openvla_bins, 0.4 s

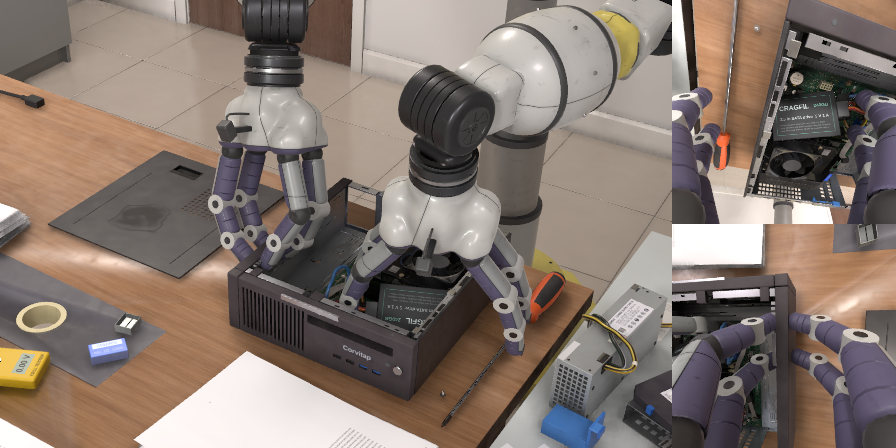R -95 38 1486, -3 98 19, -84 -13 52, 11, tips 29 -19 234, 29 18 233, -29 21 233, -29 -6 231. L 137 118 1421, 3 74 67, -96 -17 23, 202, tips 29 115 235, 29 -115 234, -29 -116 235, -29 116 235. Camera 930, 2 -84 -55

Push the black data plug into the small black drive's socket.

128 128 128 128 128 128 0 128 128 128 128 128 128 128 128 128 128 127 129 128 127 131 128 128 128 255 128 128 128 128 128 128 128 128 128 128 128 128
